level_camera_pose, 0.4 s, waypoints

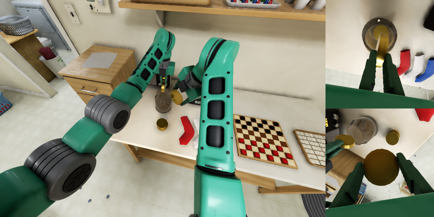R 73 376 352, -27 91 32, 38 40 -83, 66. L 6 468 536, 0 100 1, 98 0 -19, 14. Base. Camera 699, 0 80 60, 100 0 0
R518594338473591532538540417066 L501617384500600501598500481014 B500500500

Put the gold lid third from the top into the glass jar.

R518594338473591532538540417057 L502641384501600500598499481000
